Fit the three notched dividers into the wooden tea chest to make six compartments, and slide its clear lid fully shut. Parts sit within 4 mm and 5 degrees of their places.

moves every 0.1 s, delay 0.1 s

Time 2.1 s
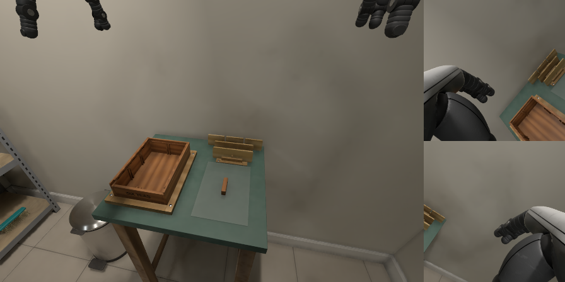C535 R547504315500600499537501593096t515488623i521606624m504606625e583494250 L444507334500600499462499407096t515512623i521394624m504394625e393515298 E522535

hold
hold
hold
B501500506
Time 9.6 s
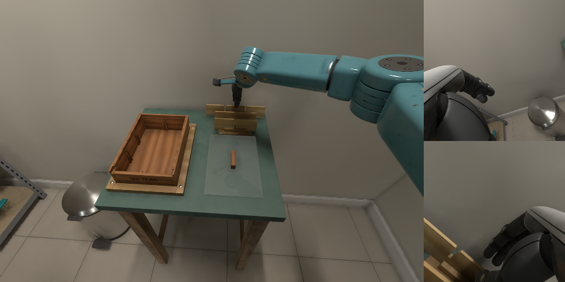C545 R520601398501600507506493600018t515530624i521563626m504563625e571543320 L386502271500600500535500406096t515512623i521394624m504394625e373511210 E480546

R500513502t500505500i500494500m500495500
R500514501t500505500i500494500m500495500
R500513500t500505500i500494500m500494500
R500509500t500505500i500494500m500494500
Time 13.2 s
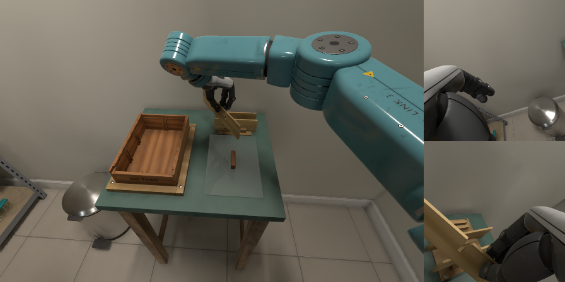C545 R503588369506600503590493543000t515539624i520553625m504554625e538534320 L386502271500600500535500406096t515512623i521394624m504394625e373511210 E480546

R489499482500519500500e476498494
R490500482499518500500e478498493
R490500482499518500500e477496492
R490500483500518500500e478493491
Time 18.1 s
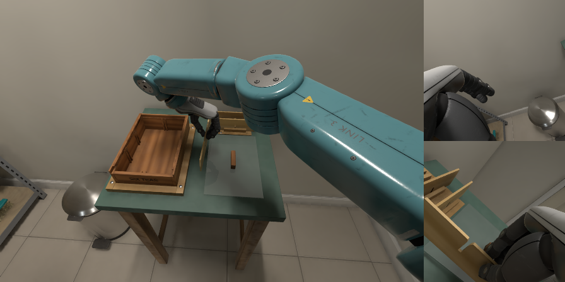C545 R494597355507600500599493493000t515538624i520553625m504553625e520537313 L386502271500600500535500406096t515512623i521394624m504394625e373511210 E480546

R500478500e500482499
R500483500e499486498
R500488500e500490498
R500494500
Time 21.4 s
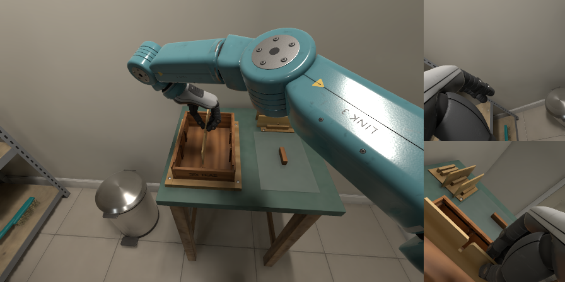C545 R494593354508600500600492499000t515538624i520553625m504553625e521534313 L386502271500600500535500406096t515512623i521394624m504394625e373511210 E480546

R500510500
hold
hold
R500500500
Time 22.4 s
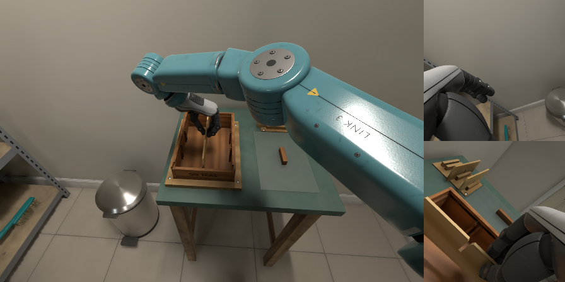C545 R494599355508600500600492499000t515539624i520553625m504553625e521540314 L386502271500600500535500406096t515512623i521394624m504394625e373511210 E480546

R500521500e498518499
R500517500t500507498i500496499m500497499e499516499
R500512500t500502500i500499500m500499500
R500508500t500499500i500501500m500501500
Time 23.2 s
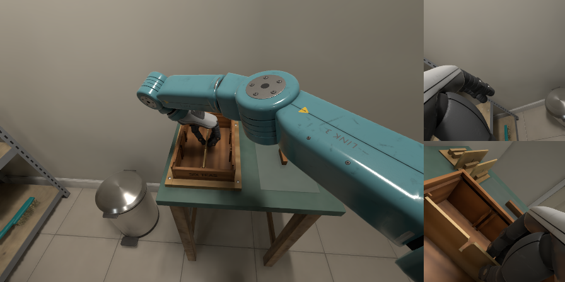C545 R494608355508600500600492499004t515536624i521555625m504555626e520547313 L386502271500600500535500406096t515512623i521394624m504394625e373511210 E480546

R500500500i500507500m500508500
hold
hold
R500496500
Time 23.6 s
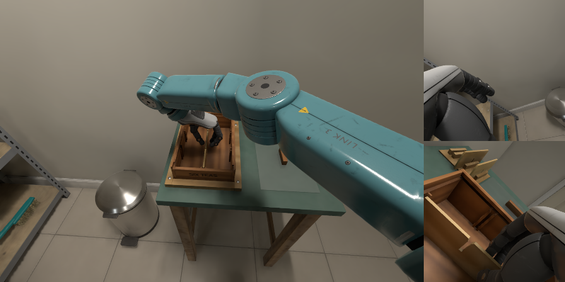C545 R494608355508600500600492499017t515531624i521562625m504563626e520547313 L386502271500600500535500406096t515512623i521394624m504394625e373511210 E480546

R500490500
R500481500
R501475501500499500500e503478503
R505473503500497500500e508472504
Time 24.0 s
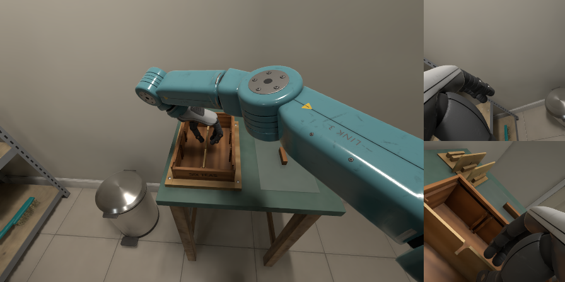C545 R494603354508600500600492499017t515531624i521563625m504563626e522541314 L386502271500600500535500406096t515512623i521394624m504394625e373511210 E480546

R510475505500494500500e515474507
R517484509499490500500
R523493512499486500500
R527499514500484500500
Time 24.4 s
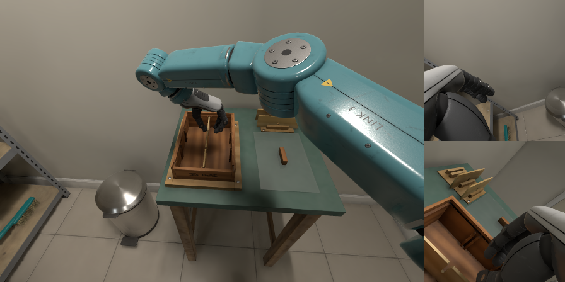C545 R499594357508600501599492510017t515531624i521563625m504563626e531532317 L386502271500600500535500406096t515512623i521394624m504394625e373511210 E480546

R529501515500482500500
R530503516500481500500
R530503516500481500500
R530503516500482500500
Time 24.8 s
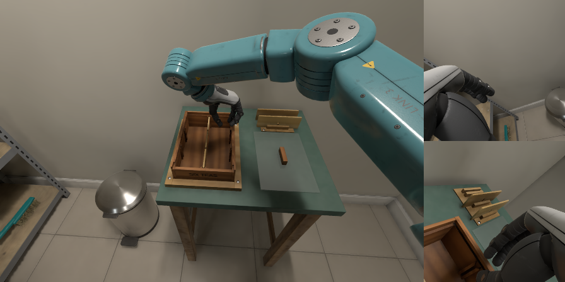C545 R511595364508600503593492536017t515531624i521563625m504563626e547528321 L386502271500600500535500406096t515512623i521394624m504394625e373511210 E480546

R530502516500482500500
R531503516500482500500
R530503516500482500500
R530503516500482500500
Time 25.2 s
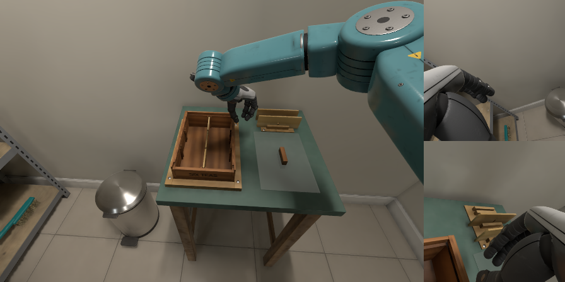C545 R524596371507600505580492559017t515531624i521563625m504563626e563526320 L386502271500600500535500406096t515512623i521394624m504394625e373511210 E480546

R530502516500481500500
R531503516500481500500
R530503516500482501500
R530503516500482501500
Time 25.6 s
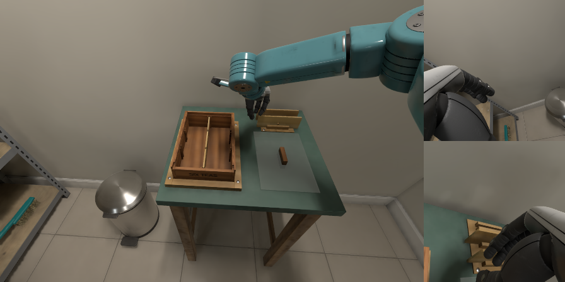C545 R536597378505600506561492579017t515531624i521563625m504563626e578526317 L386502271500600500535500406096t515512623i521394624m504394625e373511210 E480546

R530503516500481500500
R531503516500481500500
R530503516500482500500e532514486
R530503517500482500500
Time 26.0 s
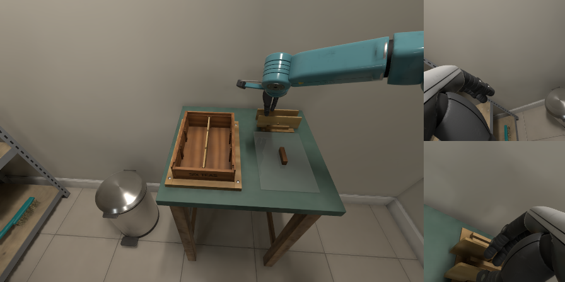C545 R549599384503600506538493592017t515531624i521563625m504563626e592529312 L386502271500600500535500406096t515512623i521394624m504394625e373511210 E480546

R531503516500482500500
R528502515500483501500
R523502512500486501500
R516502509501490500500
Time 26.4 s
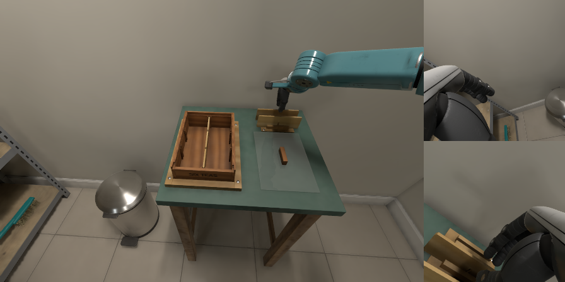C545 R560600391501600506514493599017t515531624i521563625m504563626e600532307 L386502271500600500535500406096t515512623i521394624m504394625e373511210 E480546

R511501506501494500500
R505500503500497500500
R502500501500499500500
R500500500
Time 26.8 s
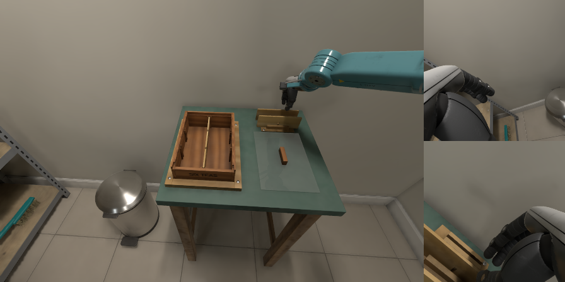C545 R564600393501600507506493600017t515531624i521563625m504563626e601533306 L386502271500600500535500406096t515512623i521394624m504394625e373511210 E480546

hold
hold
R500504500
R499508500t500502500i501498500m500496499
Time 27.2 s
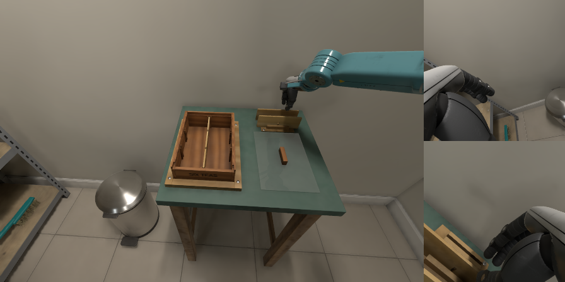C545 R564601393501600507506493600017t515531624i521563625m504563626e601533306 L386502271500600500535500406096t515512623i521394624m504394625e373511210 E480546

R499514500t500504500i501495500m500494499
R500517499
R500515499t500504500i500495500m500495500
R500511500t500503500i500495500m500496500
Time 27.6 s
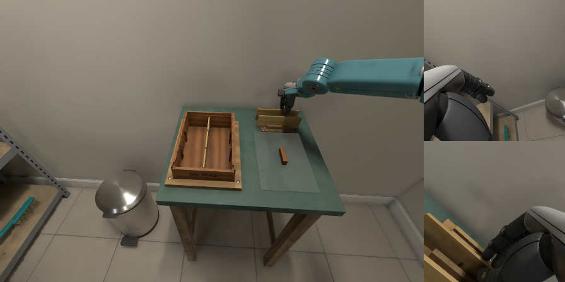C545 R564607393501600507506493600008t515535624i522558625m504557625e600535307 L386502271500600500535500406096t515512623i521394624m504394625e373511210 E480546

Rt500503500i500495500m500496500
R499502500t500503500i500495500m500495500
Rt500504500i500495500
Rt501502499i499498499m501500500
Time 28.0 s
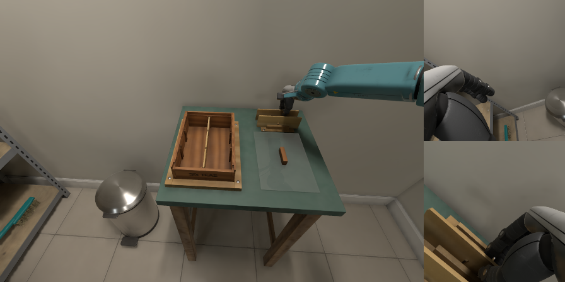C545 R564608393501600507506493600001t515537624i522553626m504553626e600536308 L386502271500600500535500406096t515512623i521394624m504394625e373511210 E480546

Rt501506498i499496498m500500499
Rt502510496i499494497m500498498
hold
R500497500t501510497i499493497m500496498
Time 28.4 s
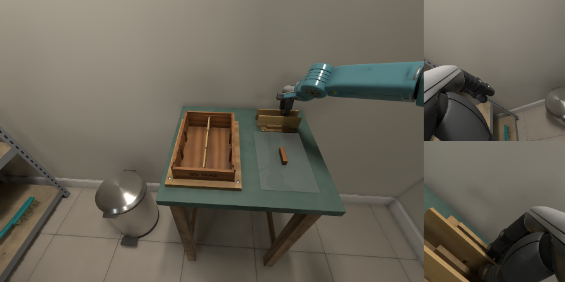C545 R564608393501600507506493600000t515538624i521553625m504553625e600536308 L386502271500600500535500406096t515512623i521394624m504394625e373511210 E480546

R500493500
R500486500
R500477500m501497499
R500469500
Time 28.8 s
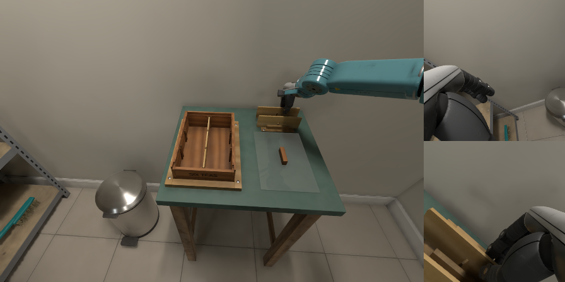C545 R564603393501600507506493600000t515538624i520553625m504553625e601534307 L386502271500600500535500406096t515512623i521394624m504394625e373511210 E480546

R498465499
R490468495
R480475491e497488501
R469484487499500500500e492487504
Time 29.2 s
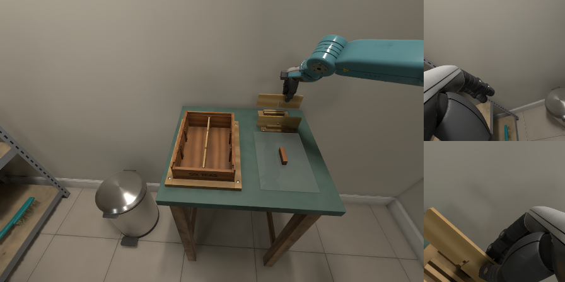C545 R560590391501600508506492600000t515538624i520553625m504553625e602530305 L386502271500600500535500406096t515512623i521394624m504394625e373511210 E480546

R459492482
R453498479
R451500478
R450501478
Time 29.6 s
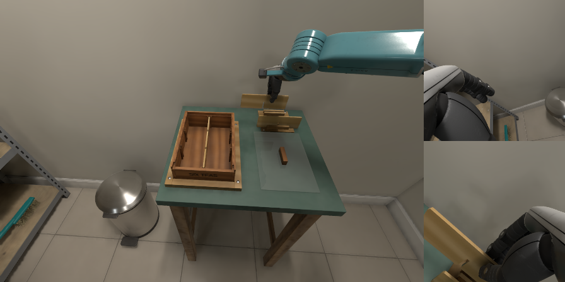C545 R542588383501600507506493600000t515538624i520553625m504553625e596526309 L386502271500600500535500406096t515512623i521394624m504394625e373511210 E480546

R449501478
R449501477e470493514
R449500477e467491513
R451500478e465492512
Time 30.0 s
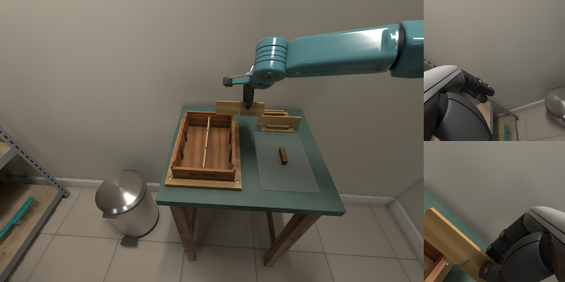C545 R520588373501600507506493600000t515538624i520553625m504553625e584524315 L386502271500600500535500406096t515512623i521394624m504394625e373511210 E480546

R452501479
R458502481
R466503485
R478503490
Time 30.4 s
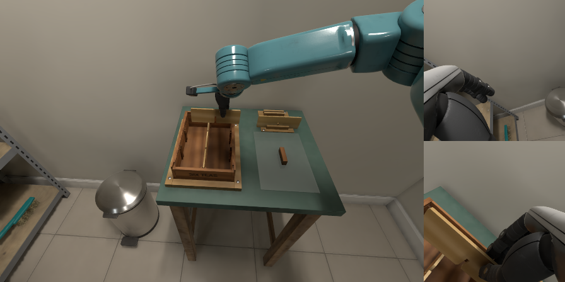C545 R503589365501600507506493600000t515538624i520553625m504553625e570523319 L386503271500600500535500406096t515512623i521394624m504394625e373511210 E480546

R489503495
R496502499
R499501500
hold
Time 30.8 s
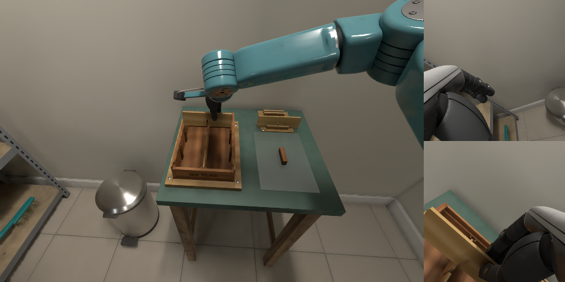C545 R500590364501600507506493600000t515538624i520553625m504553625e567523319 L386503271500600500535500406096t515512623i521394624m504394625e373511210 E480546

hold
R500502500
R500504500
R500508500500500499500
R500512500
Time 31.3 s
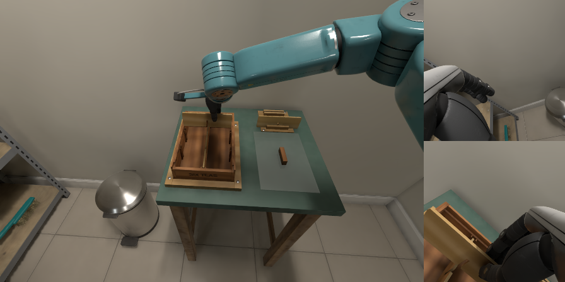C545 R500591364501600507506493600000t515538624i520553625m504553625e567524320 L386503271500600500535500406096t515512623i521394624m504394625e373511210 E480546

R500513500
R501512500
R501507500
hold
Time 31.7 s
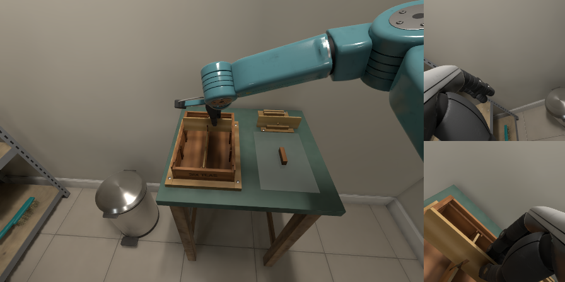C545 R500596364502600507506493600000t515538624i520553625m504553625e566526320 L386503271500600500535500406096t515512623i521394624m504394625e373511210 E480546

hold
R500505500499501500500
R499510500
R499517500
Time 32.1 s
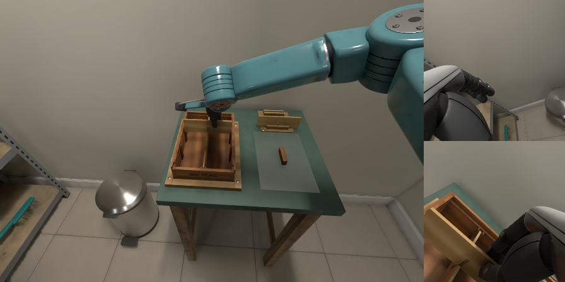C545 R500598364502600506507494600000t515538624i520553625m504553625e565527320 L386503271500600500535500406096t515512623i521394624m504394625e373511210 E480546

R500521500
R500521500
R500518500t500507498i500496499
R500512500t500502499i500498499m500499499
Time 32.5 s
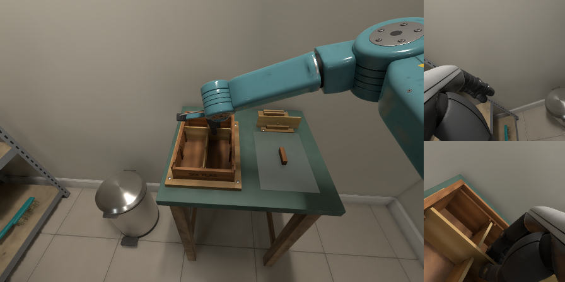C545 R500606364502600506507494600000t515538624i520553625m504553625e564532321 L386503271500600500535500406096t515512623i521394624m504394625e373511210 E480546

R500508500t500499500i500501500m500501500
Rt500499500
Rt500498500i500502500m500502500
Rt500498500i500503500m500503500
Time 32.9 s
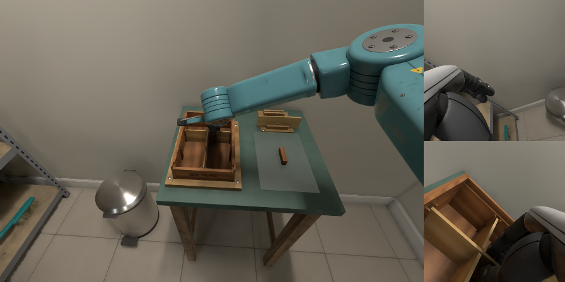C545 R500608364502600506507494600003t514536624i521554625m504555625e564533321 L386503271500600500535500406096t515512623i521394624m504394625e373511210 E480546

Rt500494500i500507500m500507500
Ri500508500m500508500
Rt501496500
hold
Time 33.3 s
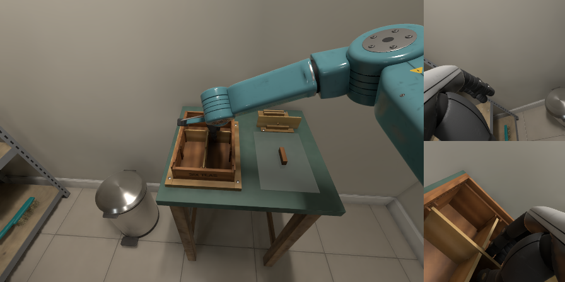C545 R500609364502600506507494600016t515531624i521562625m504562625e564533321 L386503271500600500535500406096t515512623i521394624m504394625e373511210 E480546

R500498500
R500494500
R500487500
R501478500
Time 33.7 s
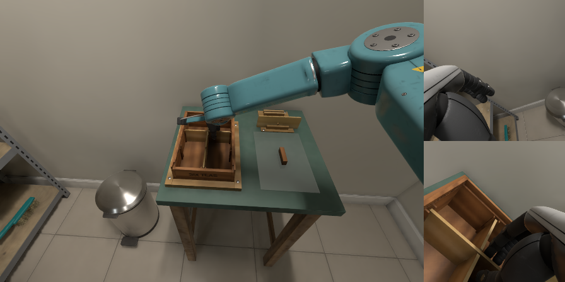C545 R500606364501600506507494600018t515531624i521563625m504563625e564532321 L386503271500600500535500406096t515512623i521394624m504394625e373511210 E480546

R504473501e508483497
R510474503e512483496
R519481506
R531489509500500500500
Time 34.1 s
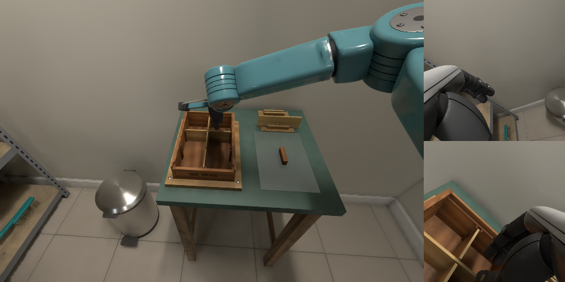C545 R504595365501600506507494600018t515531624i521563625m504563625e569525319 L386502271500600500535500406096t515512623i521394624m504394625e373511210 E480546

R541497511
R547502514
R548505515
R549506515
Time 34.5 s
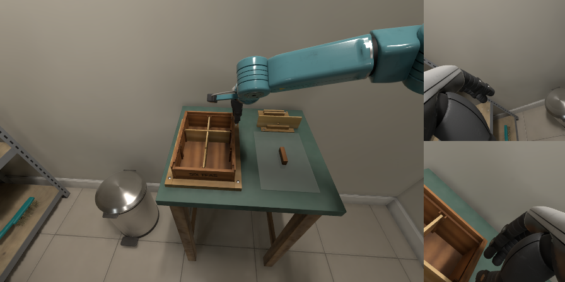C545 R522595371501600506506494600018t515531624i521563625m504563625e585527315 L386502271500600500535500406096t515512623i521394624m504394625e373511210 E480546

R550506514e535504483
R550505514501499501500e533506482
R550505515e530507482
R550506515e526508483
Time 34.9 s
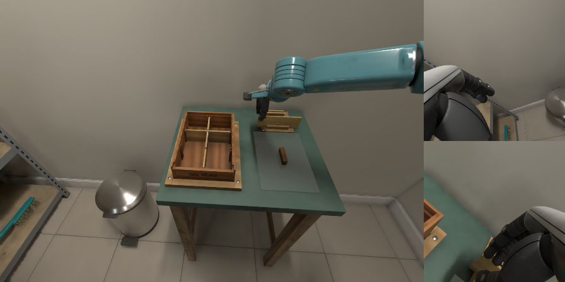C545 R543598377500600507506493600018t515531624i521563625m504563625e599530308 L386502271500600500535500406096t515512623i521394624m504394625e373511210 E480546

R547505514
R541504512
R533504509e514511489
R522503506
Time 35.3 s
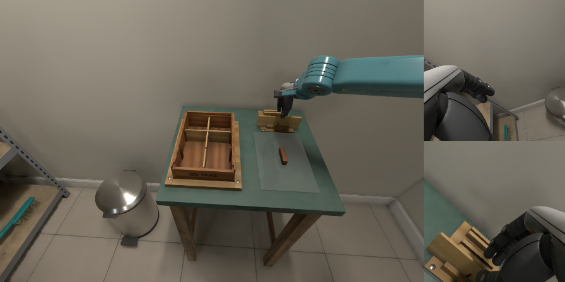C545 R560600382500600507506493600018t515531624i521563625m504563625e607533302 L386502271500600500535500406096t515512623i521394624m504394625e373511210 E480546

R512501504
R504500502
hold
hold
R500504500
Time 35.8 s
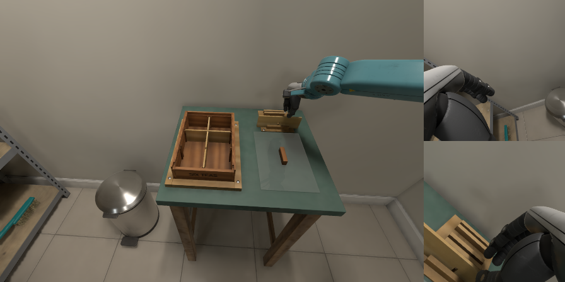C545 R563600383500600507506493600018t515531624i521563625m504563625e608534301 L386502271500600500535500406096t515512623i521394624m504394625e373511210 E480546

R500508500t500502500i501498500m500498500
R500514500t500504500i501495500m500496500
R500517500m500496500
R500515500t500503500i500495500m500495500
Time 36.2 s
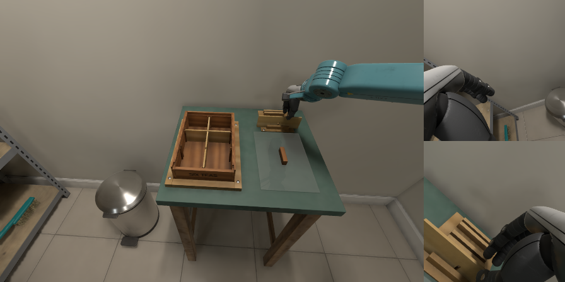C545 R564604383500600507506493600013t515533624i522560625m504561625e607536302 L386502271500600500535500406096t515512623i521394624m504394625e373511210 E480546

R500511500t500503500i500495500m500495500
Ri500495500m500495500
Rt500503500i500495500m500495500
R501500500t500503500i500495500m500495500
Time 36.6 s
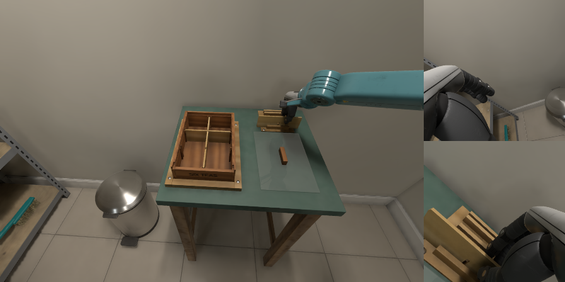C545 R563608383500600507506493600004t516536624i522554626m504555625e607536302 L386502271500600500535500406096t515512623i521394624m504394625e373511210 E480546

Rt500501501
Rt500503499i499497498m500500499
Rt500508497i499495497m500500498
Rt501512496i499494497m500499499
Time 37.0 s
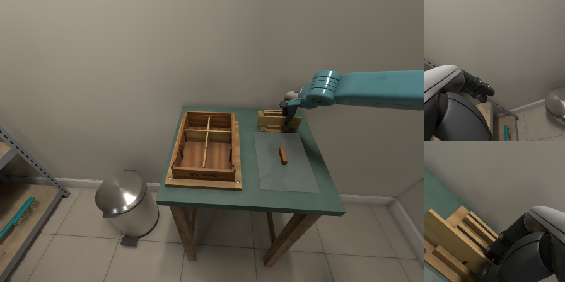C545 R564608383500600507506493600001t515536625i521552626m504553625e607537302 L386502271500600500535500406096t515512623i521394624m504394625e373511210 E480546

Rt501510496m500498499
R499499500i499493497m500497499
R499496500t501509497i499492497m500496499
R500491500
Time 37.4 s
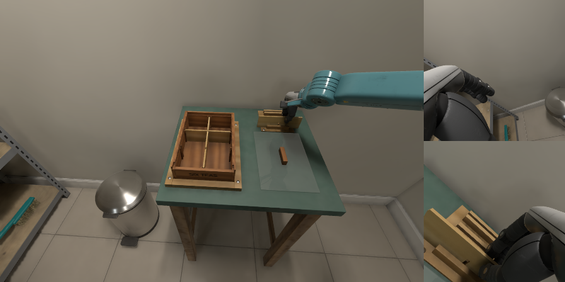C545 R564608383500600507506493600000t515538623i521552625m504553625e607536302 L386502271500600500535500406096t515512623i521394624m504394625e373511210 E480546

R500482500m500497499
R500474499
R499468499
R497466498
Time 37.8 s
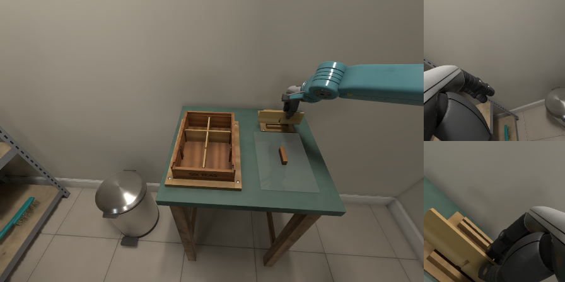C545 R564600383500600507506493600000t515537624i521552625m504552625e608534300 L386502271500600500535500406096t515512623i521394624m504394625e373511210 E480546

R489471494
R481478489e497490502
R470487483e493489505
R462494478
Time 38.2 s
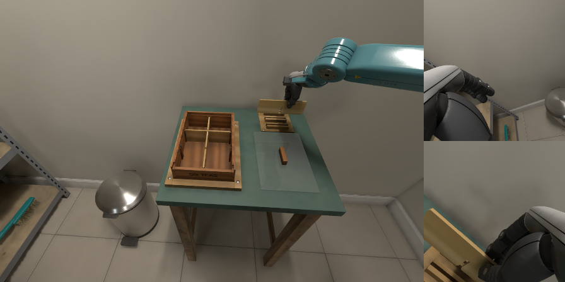C545 R558588379500600507506493600000t515537624i521552625m504552625e608530300 L386502271500600500535500406096t515512623i521394624m504394625e373511210 E480546

R457499475
R456501474
R455500475
R455500474
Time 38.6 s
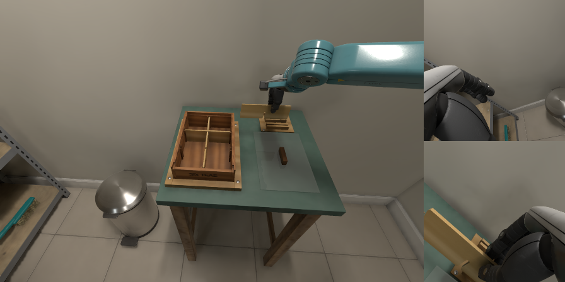C545 R540588369500600507506493600000t515537624i521552625m504552625e601528306 L386502271500600500535500406096t515512623i521394624m504394625e373511210 E480546

R455501474e470491518
R455500474
R455500474
R455501474
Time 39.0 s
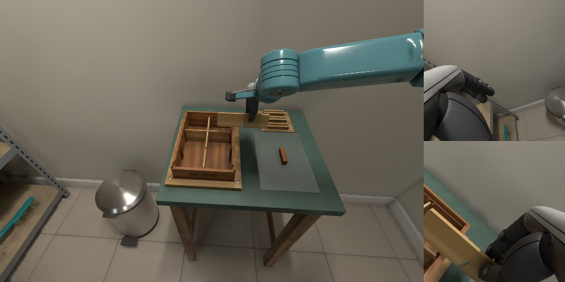C545 R521588358500600507506493600000t515537624i521552625m504552625e588524313 L386502271500600500535500406096t515512623i521394624m504394625e373511210 E480546

R457501474
R460501476
R467502481e467494508
R475503486e472496505
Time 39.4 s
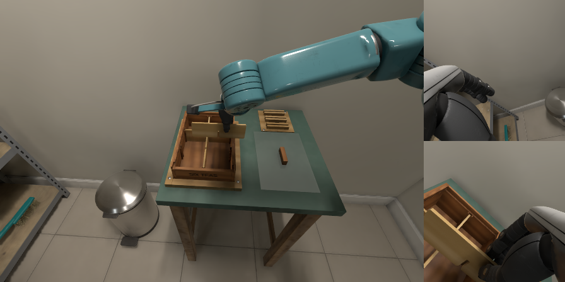C545 R504588348500600507506493600000t515537624i521552625m504552625e572523318 L386502271500600500535500406096t515512623i521394624m504394625e373511210 E480546

R486503492e485500503
R494503496
hold
hold
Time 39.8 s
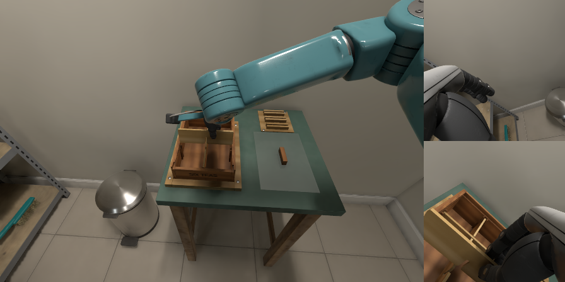C545 R499590345500600507506493600000t515537624i521552625m504552625e568523319 L386503271500600500535500406096t515512623i521394624m504394625e373511210 E480546

hold
R500502500
R499504501500501500500
R499508501500501499500
